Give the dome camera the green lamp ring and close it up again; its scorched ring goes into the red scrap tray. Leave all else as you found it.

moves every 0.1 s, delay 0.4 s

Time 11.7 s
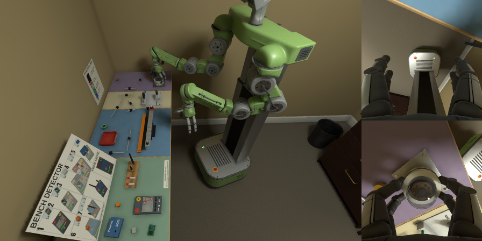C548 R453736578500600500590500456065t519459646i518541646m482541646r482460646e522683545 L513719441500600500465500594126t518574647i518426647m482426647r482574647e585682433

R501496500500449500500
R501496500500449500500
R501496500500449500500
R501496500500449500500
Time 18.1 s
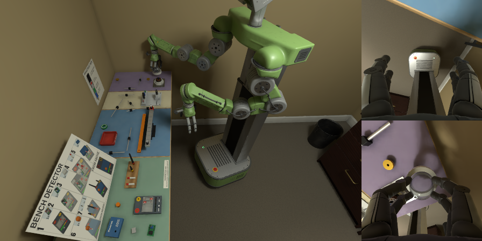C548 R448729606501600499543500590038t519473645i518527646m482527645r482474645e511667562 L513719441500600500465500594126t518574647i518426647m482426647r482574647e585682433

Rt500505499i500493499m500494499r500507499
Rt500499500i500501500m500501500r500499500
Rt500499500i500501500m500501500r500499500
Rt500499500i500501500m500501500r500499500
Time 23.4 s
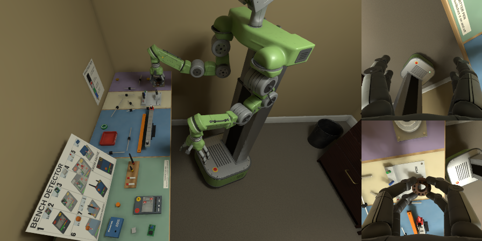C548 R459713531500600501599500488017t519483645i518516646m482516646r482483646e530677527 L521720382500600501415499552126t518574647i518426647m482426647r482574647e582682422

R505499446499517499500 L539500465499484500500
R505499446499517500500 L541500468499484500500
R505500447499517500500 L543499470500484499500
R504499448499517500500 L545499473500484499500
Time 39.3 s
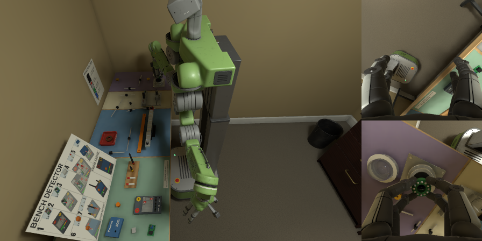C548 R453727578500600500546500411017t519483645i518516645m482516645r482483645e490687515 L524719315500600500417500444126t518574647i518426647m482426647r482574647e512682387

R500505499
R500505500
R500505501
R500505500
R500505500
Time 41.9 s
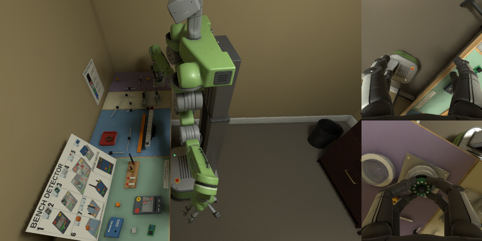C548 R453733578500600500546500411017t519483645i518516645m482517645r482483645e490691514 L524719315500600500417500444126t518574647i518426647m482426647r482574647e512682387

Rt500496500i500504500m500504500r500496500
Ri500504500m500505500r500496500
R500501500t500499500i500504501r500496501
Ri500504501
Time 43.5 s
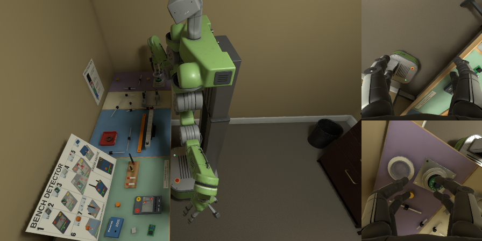C548 R450723592500600499552499414053t518466646i518535646m482534646r482466647e484682527 L524719315500600500417500444126t518574647i518426647m482426647r482574647e512682386

hold
R501500499501500500500
hold
R500501500
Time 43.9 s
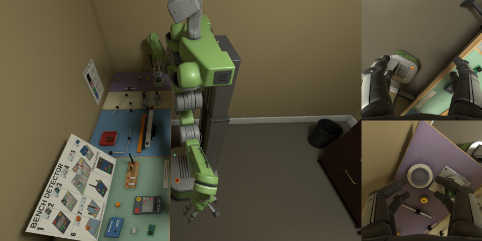C548 R448725605500600499556499417055t518464646i518535646m482535646r482464646e480680539 L524719315500600500417500443126t518574647i518426647m482426647r482574647e512681387

R500510500
R500519500
R500523499
R500521499
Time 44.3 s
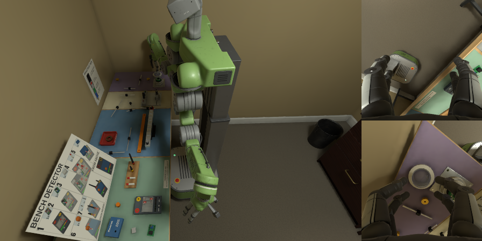C548 R448725606500600500557500418055t518464646i518535646m482535646r482464646e480681539 L524719315500600500417500444126t518574647i518426647m482426647r482574647e512682387

R500517499501500500500
R501511500
R501505500
Rt500502500i500498500m500498500r500503500
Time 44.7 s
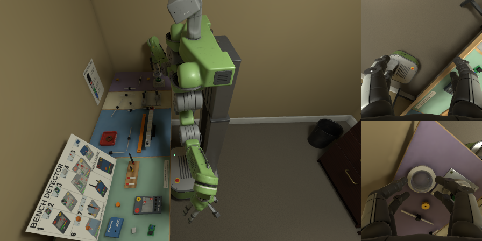C548 R447732606500600500556500417055t518464646i518535646m482535646r482464646e480685538 L524719315500600500417500444126t518574647i518426647m482426647r482574647e512682387

Rt500508500i500492500m500492500r500508500
Rt500511500i500489500m500489500r500512500
R500500499t500501500i500498500m500499500r500502500
Rt500504498i500492498m500493498r500507498
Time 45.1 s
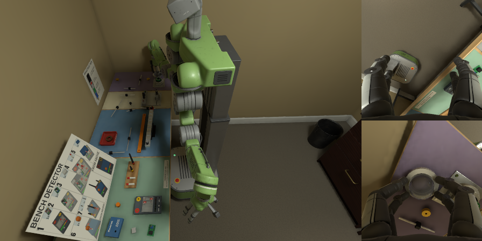C548 R447737606500600500556500417055t518464646i518535646m482535646r482464646e480688537 L524719315500600500417500444126t518574647i518426647m482426647r482574647e512682387

Rt500505498i500491498m500491498r500507498
Rt500510498i500487497m500487497r500512497
Rt500510498i500486497m500486497r500513497
Rt500511498i500485497m500486497r500514497
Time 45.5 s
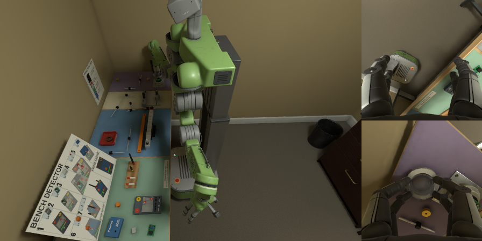C548 R447737606500600501556500417045t518470647i518531647m482530647r482470647e480688537 L524719315500600500417500444126t518574647i518426647m482426647r482574647e512682387

R501497500t500511497i500484496m500485496r500515496
R501486500t500512497i500483496m500484496r500516496
R501474499500499500500t500513497i500482495m500482496r500517496
R501467497500497500500t500514496i500480494m500481495r500519495
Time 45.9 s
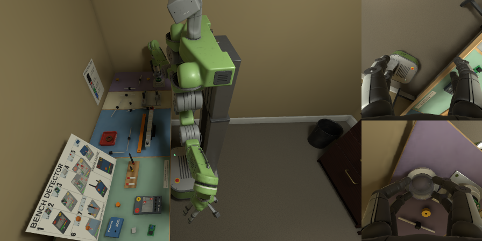C548 R447738606500600500556500417042t518471646i518529646m482528646r482471646e480688537 L524719315500600500417500444126t518574647i518426647m482426647r482574647e512682387

R501466493500494500500t500515496i500479494m500480494r500520495
R503469483499485500500i500478493m500479493r500521494
R505474473499474500500t500516495i500477492m500478492r500522493
R507485464500465500500t500517495i500475492m500476492r500523493
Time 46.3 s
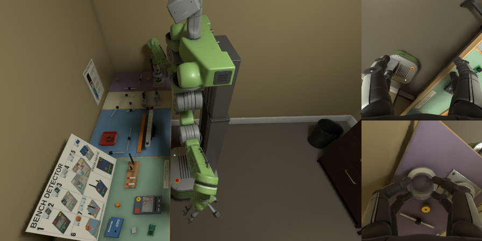C548 R447732606500600501557500418041t519472646i518528646m482528646r482472646e480685538 L524719315500600500417500444126t518574647i518426647m482426647r482574647e512682387

R508495458500460500500t499518494i500474491m500476492r500524492e513502466
R508501457499458499500t499519494i500473491m500475491r500526491e513511466
R507506460499460499500t499520493i500473490m500473490r500527490e512514469
R504516473499473500500e509518479 Le500500499
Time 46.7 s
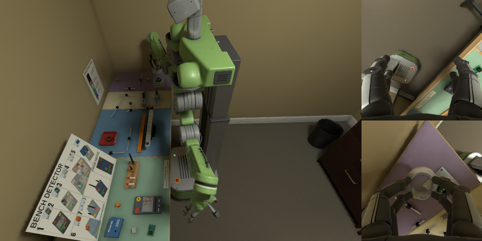C548 R449719599500600501574501433040t519472646i518528646m482527646r482472646e482678533 L524719315500600500417500444126t518574647i518426647m482426647r482574647e512682387

R502522487499487500500e505518489
R501517496e502512497 Le500500500
hold
hold
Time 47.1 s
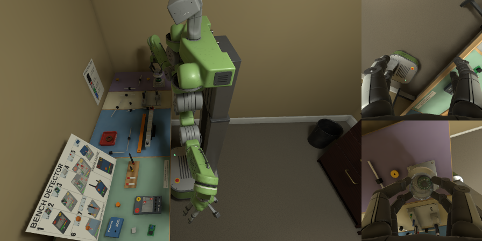C548 R452718581500600501599500486039t518472646i518527646m482527646r482473646e488681518 L524719315500600500418500443126t518574647i518426647m482426647r482574647e512682386

R501500500
hold
hold
hold
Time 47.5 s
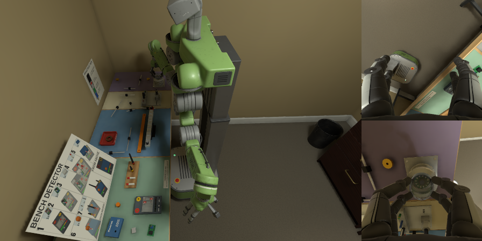C548 R453725578500600501600500498039t518473646i518527646m482527646r482473646e490687515 L524719315500600500417500444126t518574647i518426647m482426647r482574647e512682386

R501502500
R501504500
R501505500
R500505500
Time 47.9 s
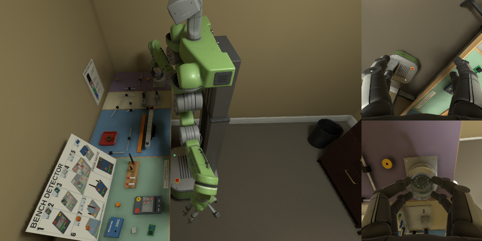C548 R453725578500600500600500498039t518473646i518527646m482527646r482473646e490687515 L524719315500600500417500444126t518574647i518426647m482426647r482574647e512682386

R500506500
R500506501
R501505500
R501505500
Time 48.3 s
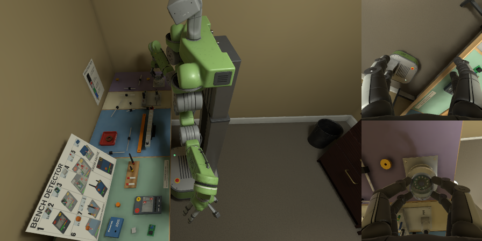C548 R453727578500600500600500497039t518473646i518527646m482527646r482473646e490688515 L524719315500600500417500444126t518574647i518426647m482426647r482574647e512682386

R500506500e500499499
R500506500
hold
hold
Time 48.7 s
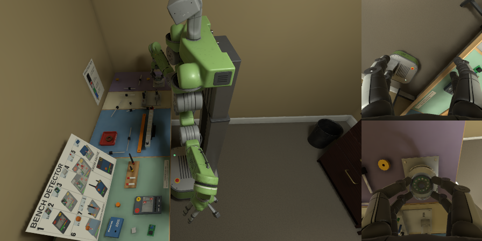C548 R453729578500600500600500498039t518473646i518527646m482527646r482473646e490690515 L524719315500600500417500443126t518574647i518426647m482426647r482574647e512682386

hold
Rt500513497i500481495m500481495r500518496
R501502500t500503499i500495499m500495499r500505499
Rt499500500i500499500m500499500r500500499
Rt499499500i500501500m500501500r500500499
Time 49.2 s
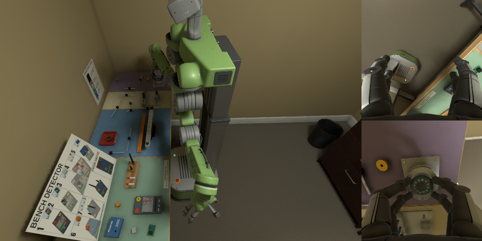C548 R453731578500600501600500498041t519472646i518528646m482528646r482472646e490690514 L524719315500600500418500443126t518574647i518426647m482426647r482574647e512682386

R500502500499499499500t500499500i500501500m500501500r500499500
R500501500499498499500t500499500i500502500m500502500r500499500
R500500500500492500500t500494500i500506500m500507500r500493501
R500499500500485500500t500486500i500514500m500514500r500486500
R501498500500477500500t500484500i500516500m500517500r500483500
R501499500500472500500t500490500i500511500m500511500r500489500
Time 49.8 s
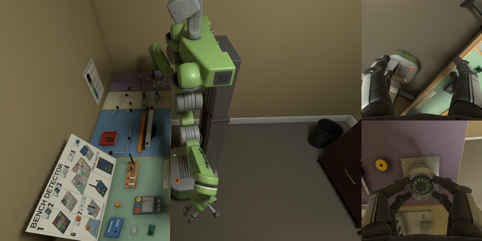C548 R453731578500600500600500499046t519469646i518531646m482530646r482469646e490690514 L524719315500600500417500443126t518574647i518426647m482426647r482574647e512682386

R500504500500470501500r500495500
R500509500500470501500i500501500
R500510501500474500500
R500509500500478500500
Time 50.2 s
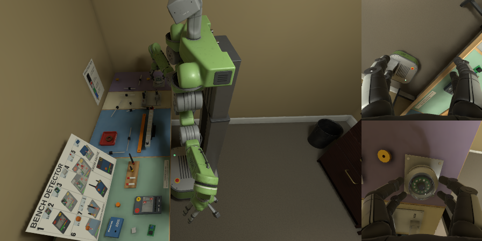C548 R453731578500600500597500525075t519454646i518545646m482545646r482455646e490688514 L524719315500600500417500444126t518574647i518426647m482426647r482574647e512682386

R500507500500484500500
R501505500501490500500t500503500i500497500m500496500r500503500
R501502500501495500500t500509500i500491500m500491500r500509500
R500500500500498500500t500512500i500487500m500487500r500513500
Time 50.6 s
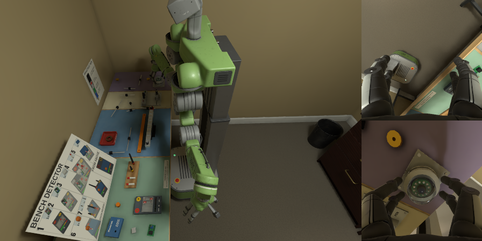C548 R453734578500600500581500559079t519453646i518547646m482547646r482452646e491687513 L524719315500600500417500443126t518574647i518426647m482426647r482574647e512682386

R500500500t500503500i500498500m500498500r500503500
Rt500508499i500487499m500487499r500512499
Rt500517497i500473495m500474495r500525495
Rt500524495i500464491m500464491r500534492
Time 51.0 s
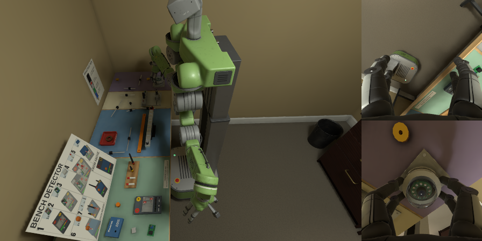C548 R453736578500600500569500573070t519457646i518543646m482543646r482457646e491688513 L524719315500600500417500443126t518574647i518426647m482426647r482574647e512682386

R500500500500501500500
R500500500500506500500m500467492
R500500500500512500500
R500500500500524500500
R500500500500535500500
R500500500500545500500
R500500500500552500500
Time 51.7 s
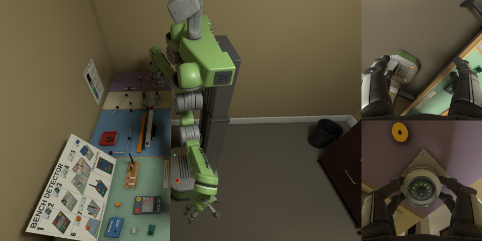C548 R453736578500600500571500570066t519459646i518541646m482540646r482460646e491688513 L524719315500600500417500444126t518574647i518426647m482426647r482574647e512682386

R500500500500555500500
R500500500500555500500
R500500501500555500500
R501500500500555500500
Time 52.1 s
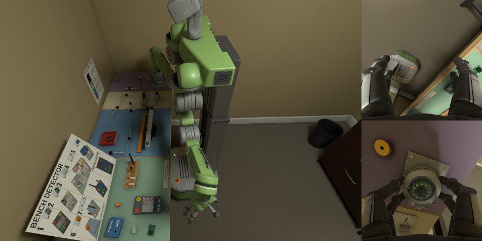C548 R453736578500600500596500528066t519459646i518541646m482540646r482460646e491691513 L524719315500600500417500443126t518574647i518426647m482426647r482574647e512682386

R501500500500555500500e500504501
R501500500500556500500e500500500
R501500500500556500500e500499500
R501500500500555500500e500499500
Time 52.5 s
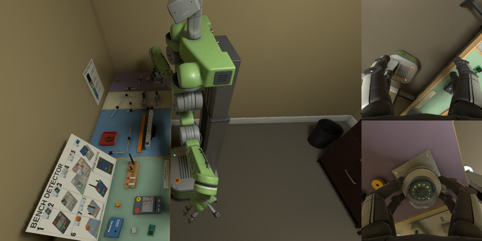C548 R453736578500600500586500448066t519459646i518541646m482540646r482460646e490695514 L524719315500600500417500443126t518574647i518426647m482426647r482574647e512682386

R501500500500555500500e500500500
R501500500500555500500e500500500
R501500500500555500500e500500500
R501500500500555500500e500500500
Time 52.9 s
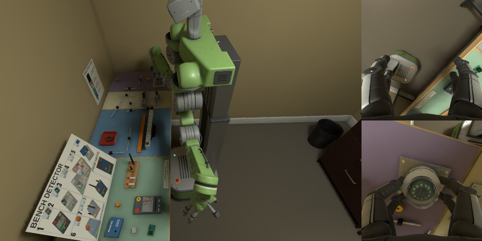C548 R453736578500600500519500402066t519459646i518541646m482540646r482459646e490696515 L524719315500600500418500443126t518574647i518426647m482426647r482574647e512682386

R501500499500555500500e500500500
R501500499500555500500e500500500
R501500499500556500500e500500500
R501500499500555500500e500500500
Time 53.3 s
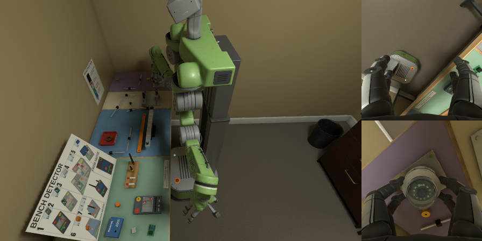C548 R453736578500600500449500414066t519459646i518541646m482540646r482459646e490696515 L524719315500600500417500443126t518574647i518426647m482426647r482574647e512682386

R501500499500555500500e500500500
R501500499500555500500e500501500
R500500499500555500500e500501500
R500500499500555500500
